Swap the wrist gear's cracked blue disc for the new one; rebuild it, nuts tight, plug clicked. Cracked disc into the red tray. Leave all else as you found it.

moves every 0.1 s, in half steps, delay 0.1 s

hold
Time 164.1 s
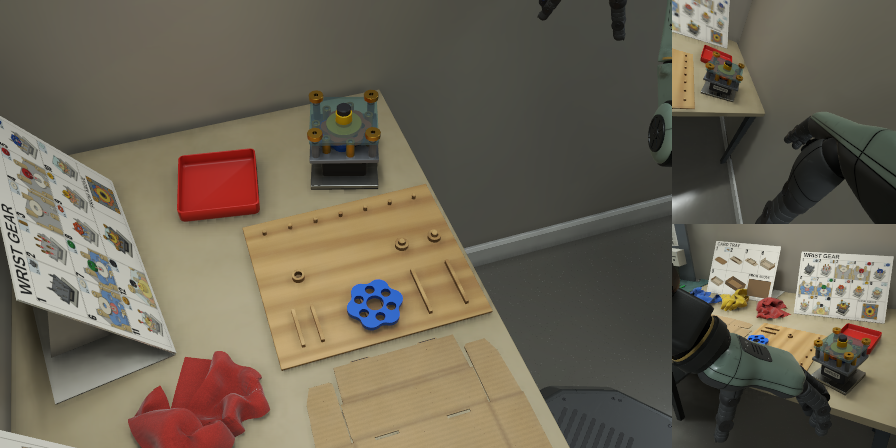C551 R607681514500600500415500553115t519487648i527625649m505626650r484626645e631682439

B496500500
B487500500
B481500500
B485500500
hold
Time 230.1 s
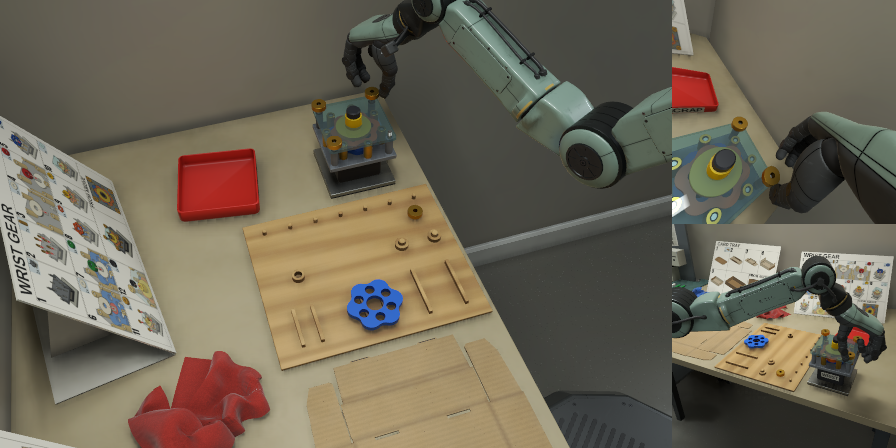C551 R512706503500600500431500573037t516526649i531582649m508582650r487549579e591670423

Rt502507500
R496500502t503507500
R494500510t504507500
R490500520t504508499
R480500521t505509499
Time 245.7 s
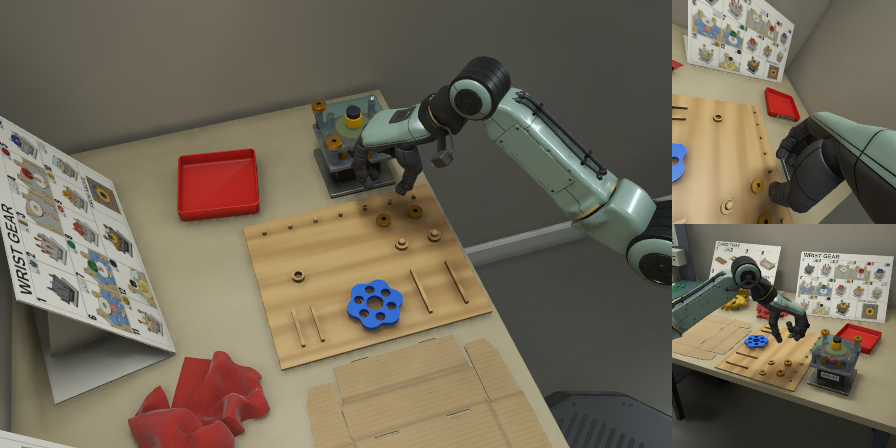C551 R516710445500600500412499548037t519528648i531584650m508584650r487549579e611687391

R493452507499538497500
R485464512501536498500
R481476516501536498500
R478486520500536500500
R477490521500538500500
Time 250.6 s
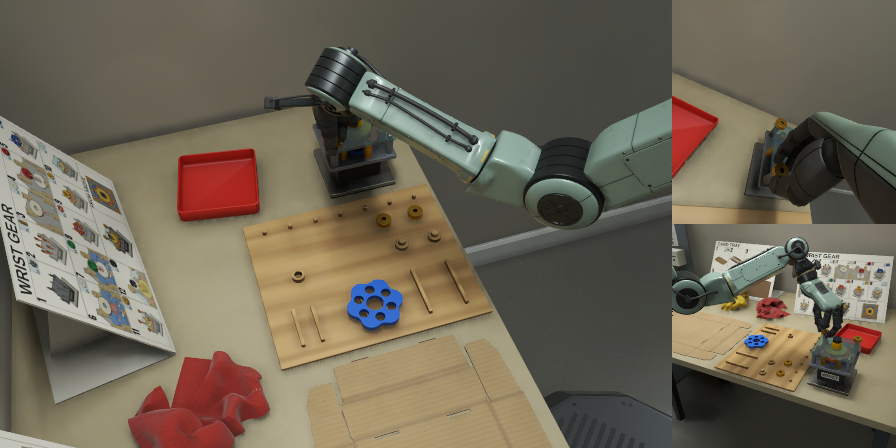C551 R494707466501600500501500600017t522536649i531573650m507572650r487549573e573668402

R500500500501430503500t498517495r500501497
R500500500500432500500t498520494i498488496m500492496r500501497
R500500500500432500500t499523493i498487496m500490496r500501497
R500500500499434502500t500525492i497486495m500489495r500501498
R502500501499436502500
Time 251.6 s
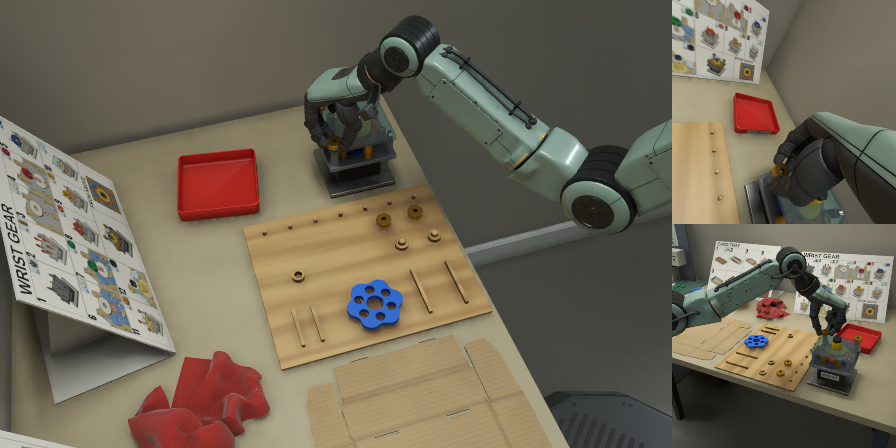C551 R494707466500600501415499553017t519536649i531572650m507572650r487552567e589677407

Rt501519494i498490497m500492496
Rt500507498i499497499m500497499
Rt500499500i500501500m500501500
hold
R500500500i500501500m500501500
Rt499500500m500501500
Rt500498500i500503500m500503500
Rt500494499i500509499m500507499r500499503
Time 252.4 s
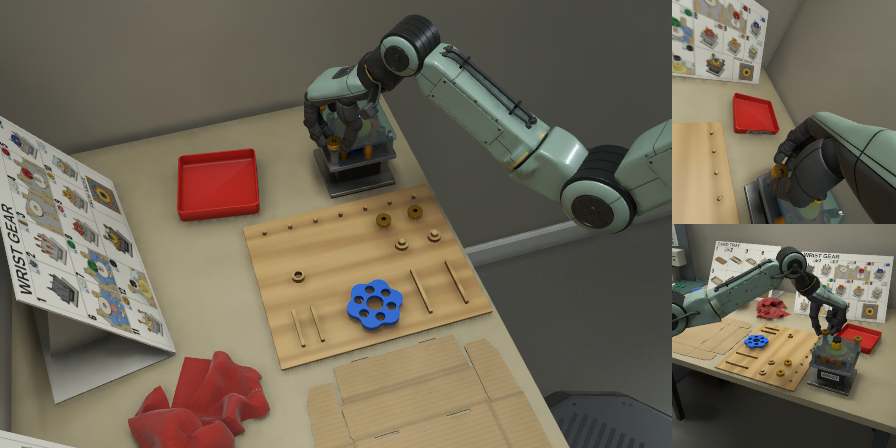C551 R494707467500600501416499554022t519533649i531574650m507574650r487552567e589676407

Ri500509499m500507500r500497507
Rt500498500i500505500r500497508
Rt500501500m501502500r500498508
hold
R501500503t500502500r500500504
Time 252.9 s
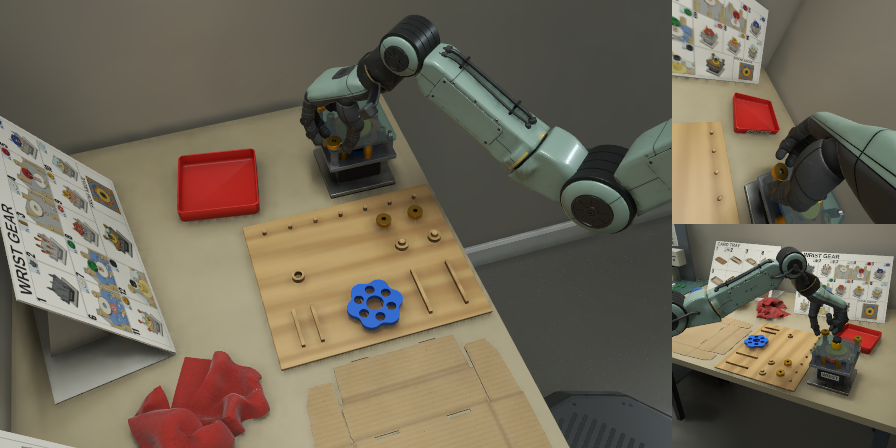C551 R494707467500600500416500554033t520529648i531582650m508582650r487548577e589676407

R498500518
R492498532
R484498533
R478498524
R474498515t501506500
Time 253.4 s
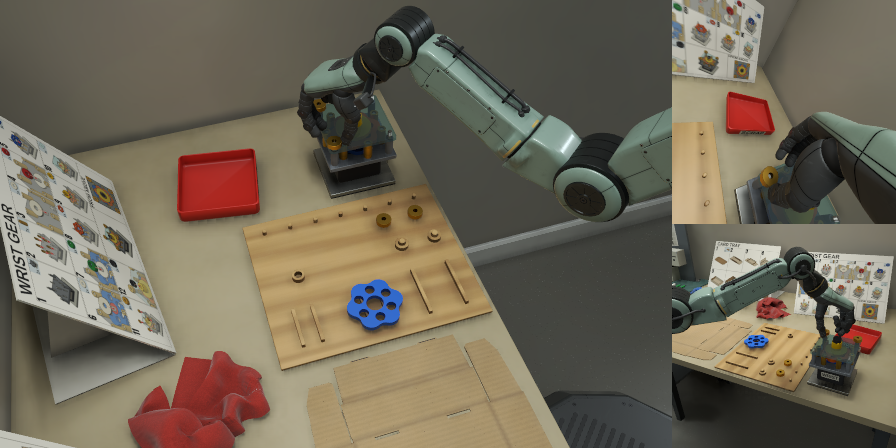C551 R492707472500600500416500554037t518525649i531582650m508582649r487548580e587674410

R471498505t503508499
R469500493t505509499
R473500483t508508499
R482500472t510505500
R492502467t509500501
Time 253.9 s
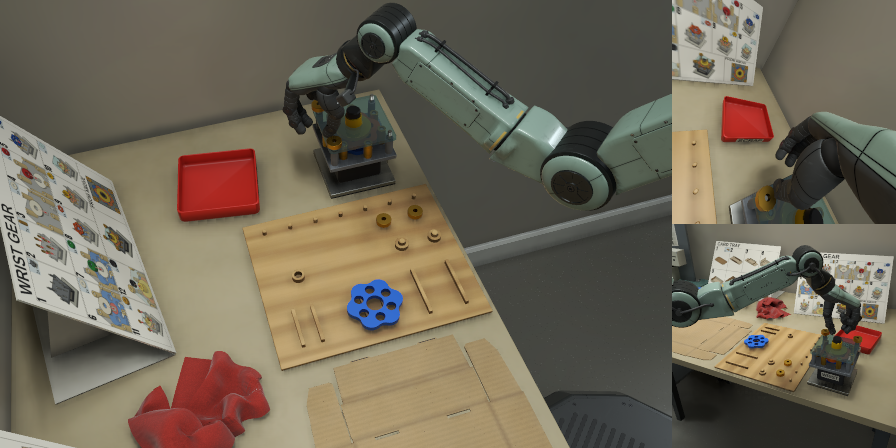C551 R486706473500600500416500554026t516537647i531582650m508582649r487548580e582671412

R506502468t507496502
R517504473t504493502
R524504484t501491502
R528502494498500499500t498489502
R528502504t495489501
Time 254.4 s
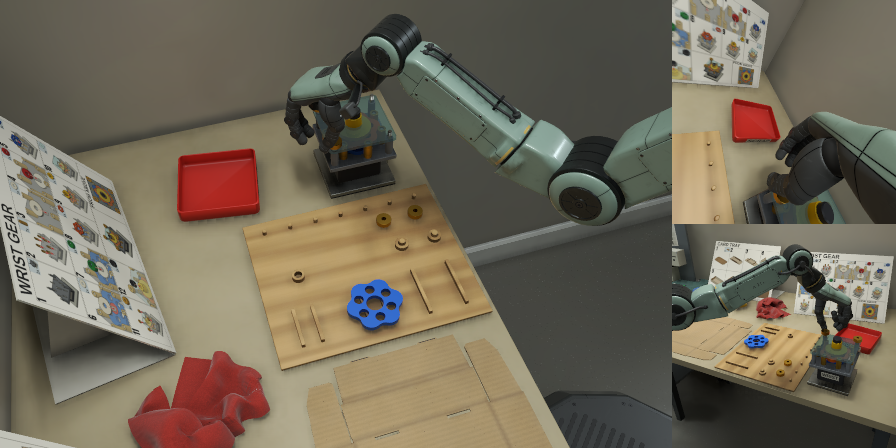C551 R488706466499600500416499554025t527537648i531582650m508582649r487548580e584674408

R527502514t493490501
R519502526t491493500
R509502531t491498500
R495500527t492503499
R484500523t496506499
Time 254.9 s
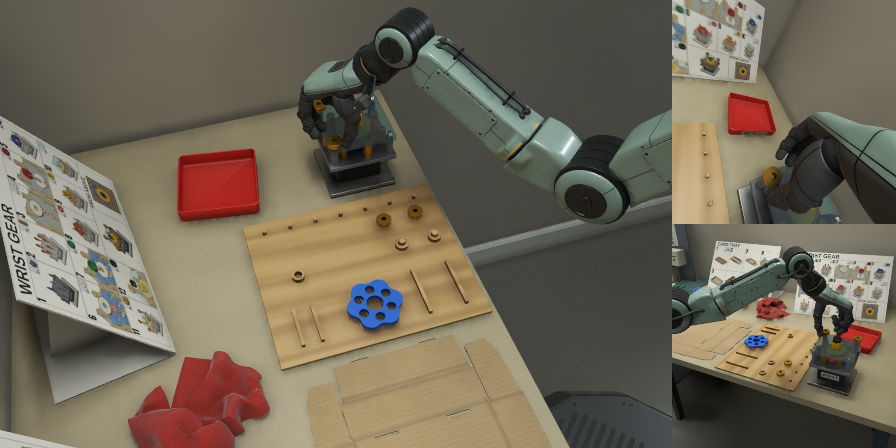C551 R492707471500600500416500554040t518522649i531582650m508582649r487548580e587674410

R477498514t499507499
R475498503t502508499
R475498491t504509499
R476500482t507509500
R482502472t510506500
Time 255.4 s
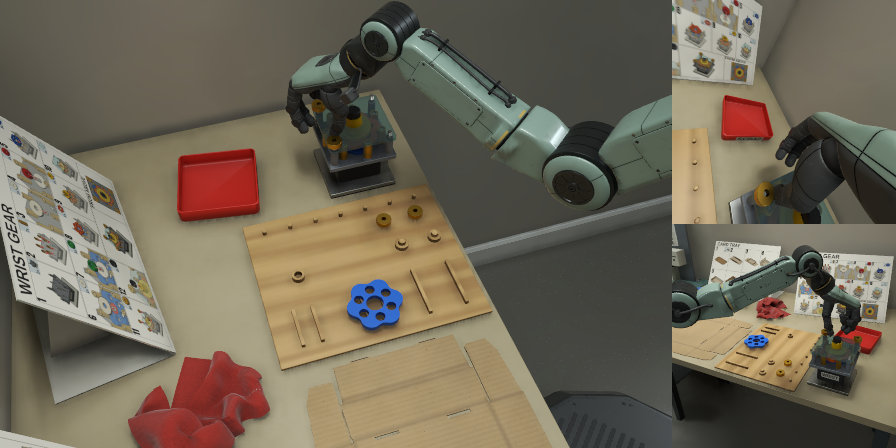C551 R487706474500600500416500554032t511531648i531582650m508582649r487548580e583671413

R492502464t511502501
R504502463t512497501
R518502471t508493502
R527504486t504491502
R529502499t499492502
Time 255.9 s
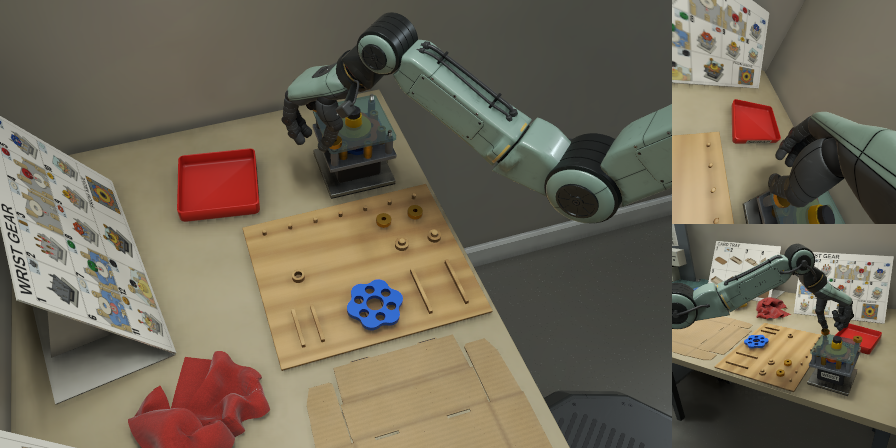C551 R487706466500600500416500554026t526536648i531582650m508582649r487548580e583673409

R528502508t496492502
R523502516t493492501
R516502524t491495500
R507500530t490499499
R494500529t491504499
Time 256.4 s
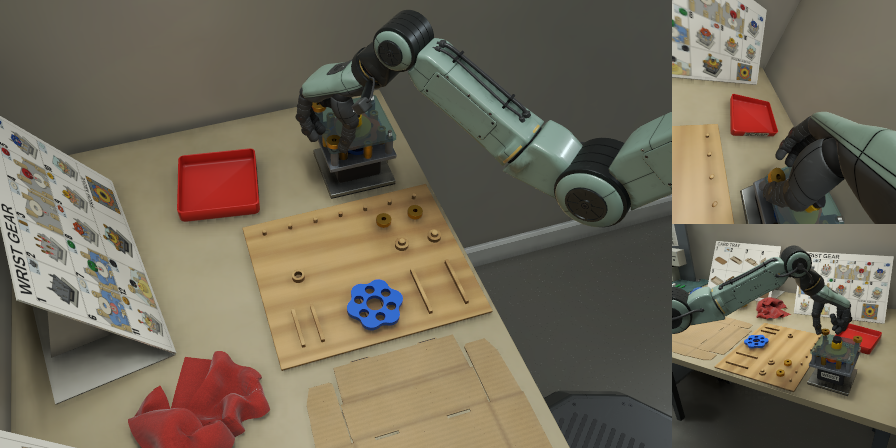C551 R492706469500600500416500554040t523523650i531582650m508582649r487548580e587675409

R482500524t494508499
R475498513t497510499
R472498504t501511499
R475498491t504508499
R478498482t507507499
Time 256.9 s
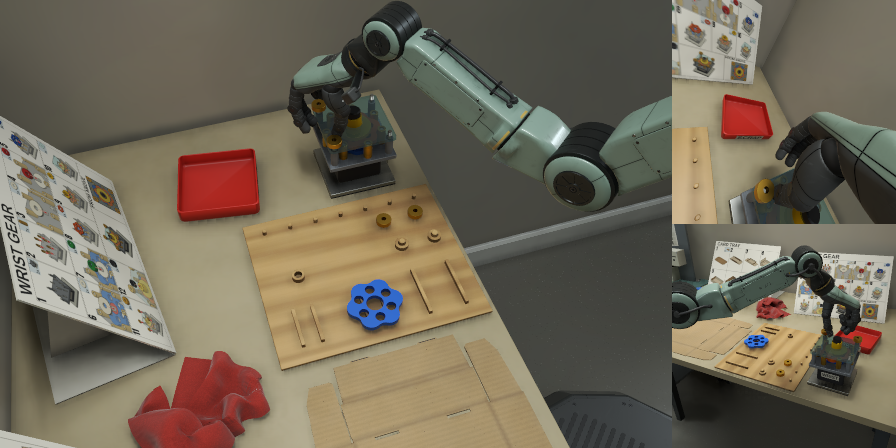C551 R488706474500600500416500554033t512530648i531582650m508582649r487548580e583671413

R485500472t508503500
R493502465t509499501
R507502466t509495502
R520504475t507491502
R527504486t503488503
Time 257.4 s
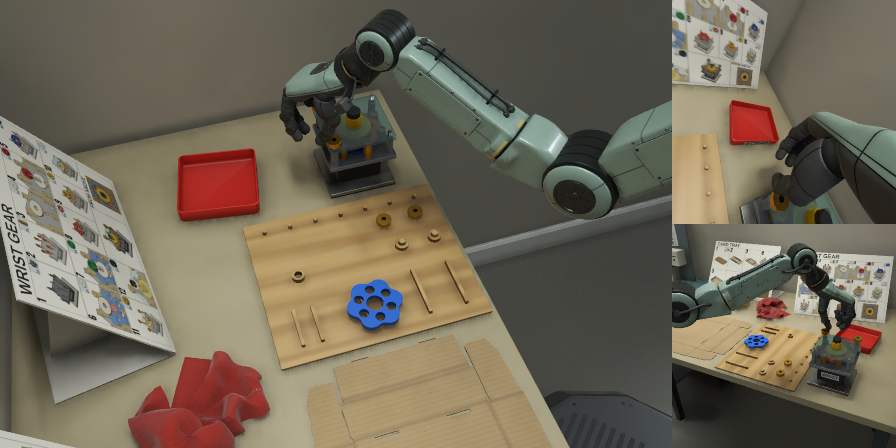C551 R486706467500600500416500554022t522541647i531582650m508582649r487548580e582672410

R530502497t499487502
R529502511t496488502
R523502519t494492501
R515502526t492496500
R504502528t492501500
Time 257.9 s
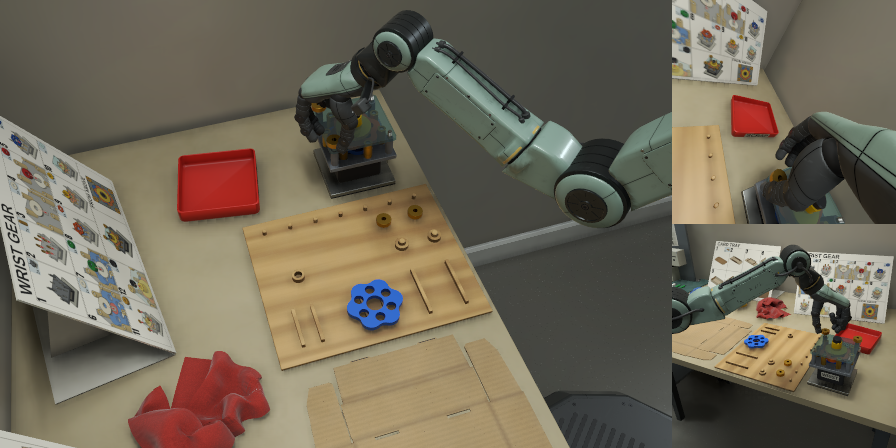C551 R492706468500600500416500554039t524523650i531582650m508582649r487548580e587675408

R491500525t494504499
R482498522t497507499
R475498510t500509499
R472500499t502509499
R474500489t505509499
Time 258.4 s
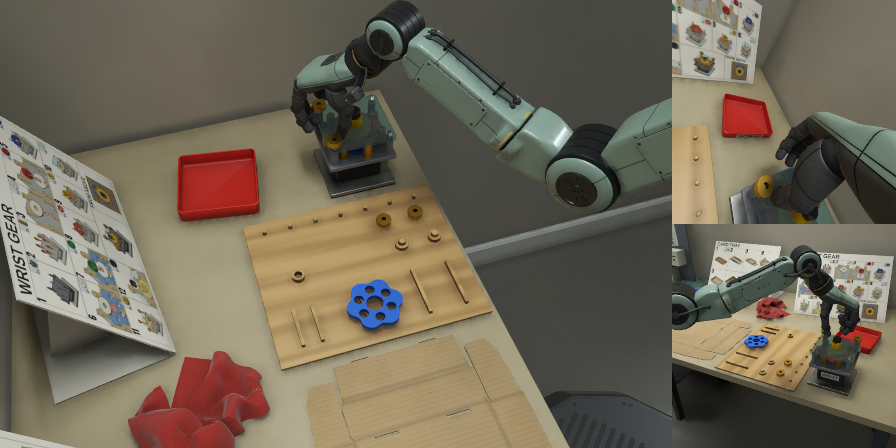C551 R489706474500600500416500554037t512525649i531582650m508582649r487548580e584672412

R478500479t508508500
R485500467t510504500
R494502464t510499501
R510504469t509495502
R523504479t505492502
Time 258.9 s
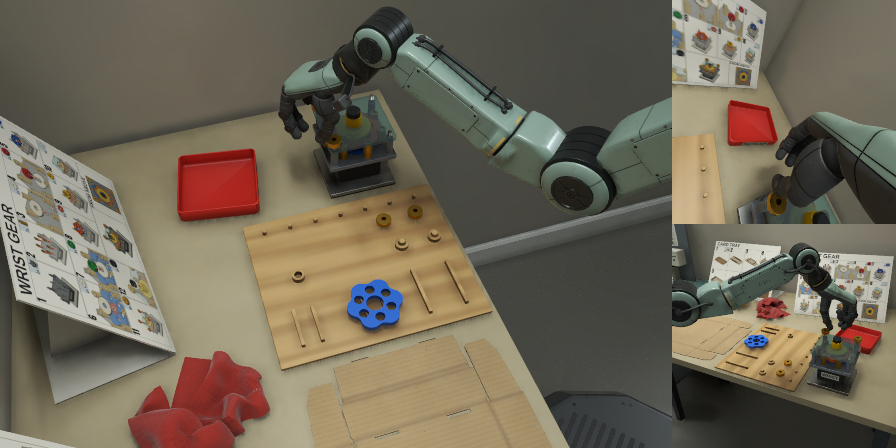C551 R485706469500600500416500554023t521539647i531582650m508582649r487548580e582671411

R528504489t502490502
R532502498t498489502
R530502509t495489502
R523502519t492491501
R514502527t491496500
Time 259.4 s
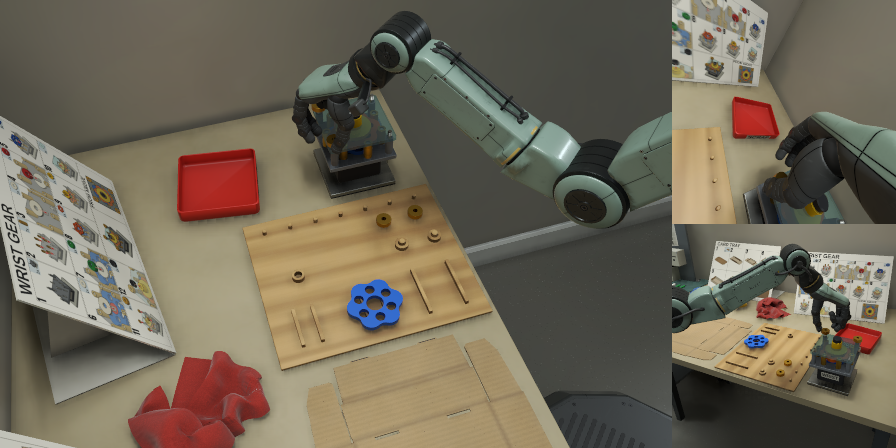C551 R491706467500600500416500554036t527527650i531582650m508582649r487548580e586675408

R504502528t491501499
R498502518t494505499
R499500506t497507499
Rt499507499
Rt501506500
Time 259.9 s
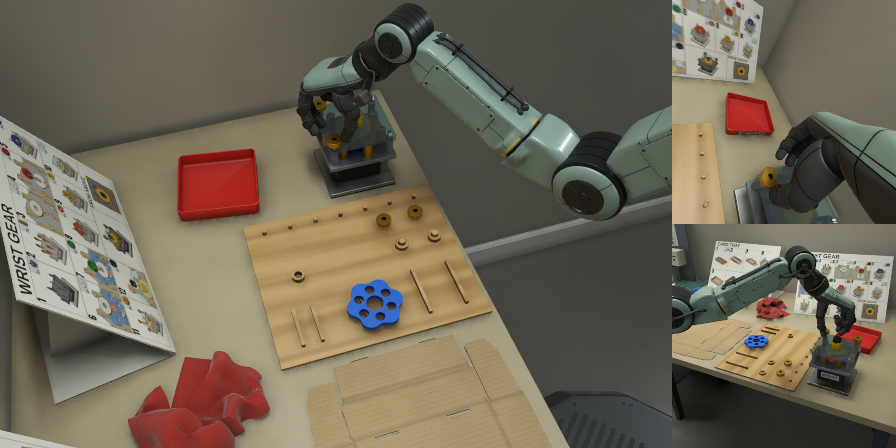C551 R492706472500600500416500554037t516526649i531582650m508582649r487548580e586674411

Rt502506500
Rt503506500
R497500501t504506499
R490500505t504506499
R481500512t505506499
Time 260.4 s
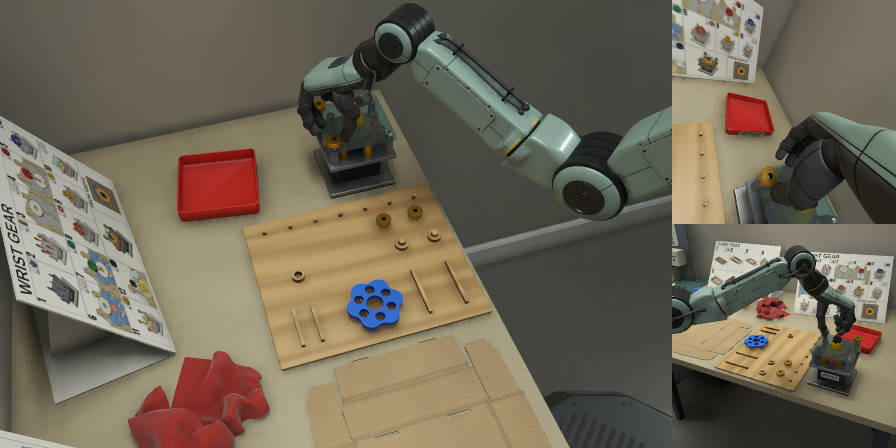C551 R492706472500600500416500554034t516528649i531582650m508582649r487548580e586674411

R475500510t506507499
R473500502t507508499
R473498490t508507499
R478500482
R488502485t507499500
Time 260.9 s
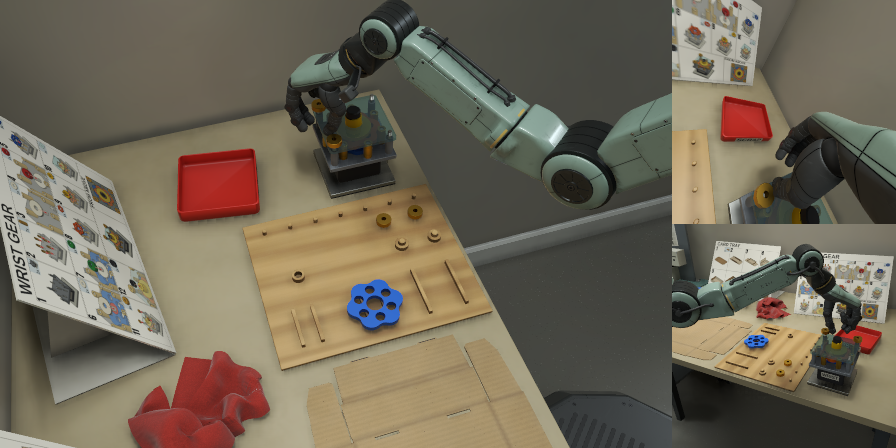C551 R486705474500600500416500554025t518538647i531582650m508582649r487548580e582671413

Rt505496501
Rt503494501
Rt502492502
Rt501491502
Rt500490502
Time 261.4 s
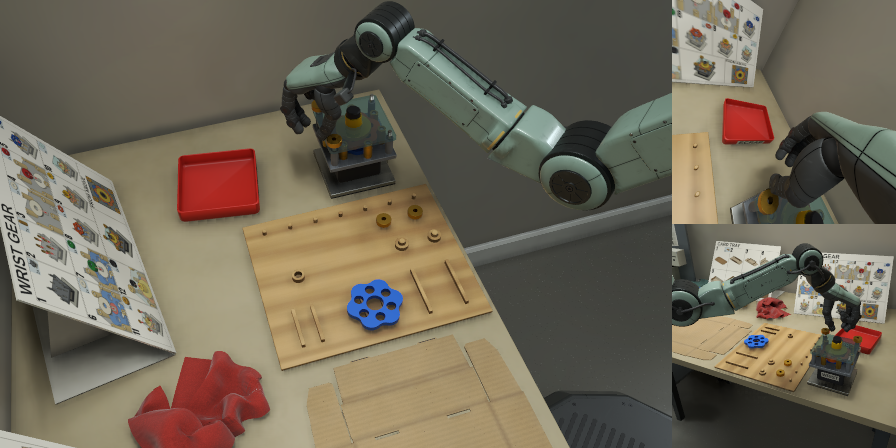C551 R485705473500600500416500554025t523538647i531582650m508582649r487548580e581670412

R500502496t499489502
R497496498t499488502
R498488499t498487502
R516480489t498488502
R536480476t498490501
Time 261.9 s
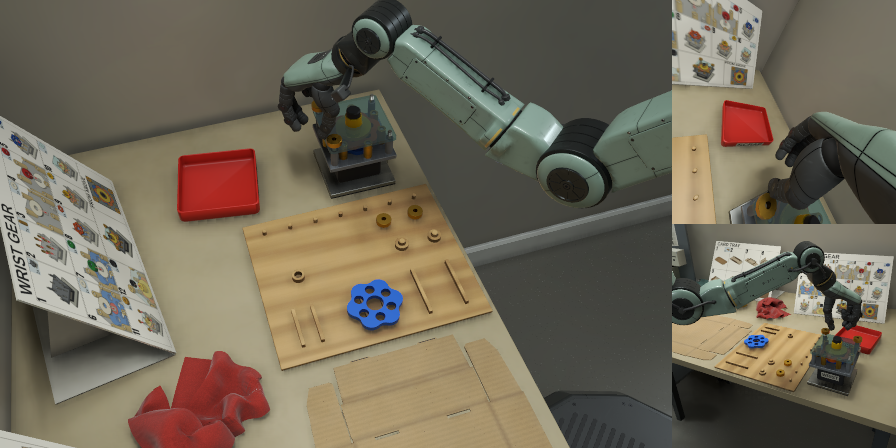C551 R485703473500600500416500554032t522531649i531582650m508582649r487548580e580669413

R548494468t498490501
R546504472t499502500
R528516482t499507499
R509520494
R500518500
